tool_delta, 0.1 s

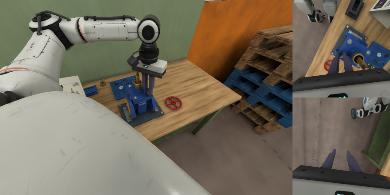R 650 202 -219, 0 100 0, -44 0 90, 45. L 9 341 336, 0 100 0, -89 0 46, 16. Base. Head 40 49. Camera 1330, 0 75 66, 100 0 0

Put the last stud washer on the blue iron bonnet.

R500500500 L500499504500500500499 B500500500
